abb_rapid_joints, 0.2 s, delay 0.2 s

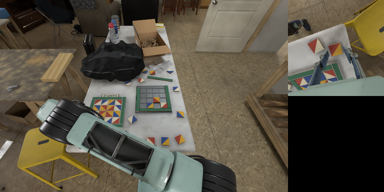R joints -74 73 -16 59 20 51 55, 287 585 39, 1 0 -100, -3 100 0, 61. Torso joints 408. Base. Camera -3 142 800, 64 6 -77, 9 -100 0
MoveAbsJ [-74.5,72.9,-16.4,59.0,20.0,50.6,54.6], vmax, fine, tool0;
g_MoveTo 60.7;
Set_torso [407.8];
Set_base [0.0,0.0,0.0];

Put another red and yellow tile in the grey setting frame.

MoveAbsJ [-74.5,74.1,-16.2,58.8,20.0,49.7,54.7], vmax, fine, tool0;
Set_base [-0.1,0.0,0.0];
